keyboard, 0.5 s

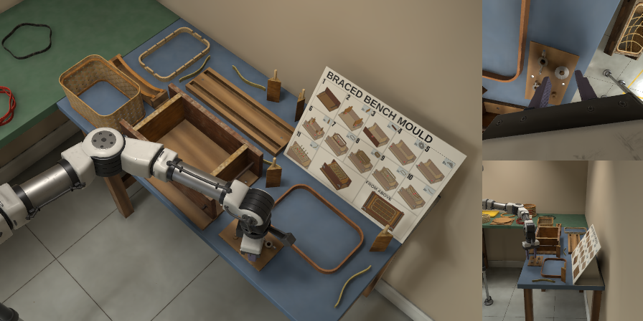R 28 1208 515, 0 100 0, -23 0 -97, 46. Base. Camera 1264, 0 84 54, 100 1 0

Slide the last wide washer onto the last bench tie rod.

> f26 w2
